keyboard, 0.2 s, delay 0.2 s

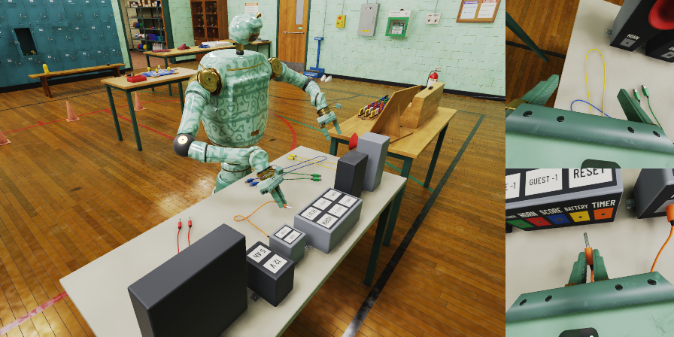R 109 677 968, 48 82 -31, -55 1 -83, 13. L 430 593 1476, 41 83 -37, -66 -1 -75, 110. Base. Camera 754, -1 47 88, 100 1 0

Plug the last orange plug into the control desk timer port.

R> d4 f8 s5 x12
